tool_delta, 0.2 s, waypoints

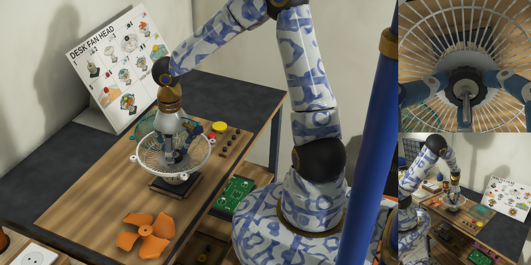R -102 846 1009, -1 100 0, -93 -1 -37, 40, tips 0 -28 146, 27 14 146, -22 13 146. Base. Camera 960, -2 61 79, 100 4 0

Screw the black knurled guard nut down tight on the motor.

R502500501501501604485t500524489i469483483m525487486 B500500500
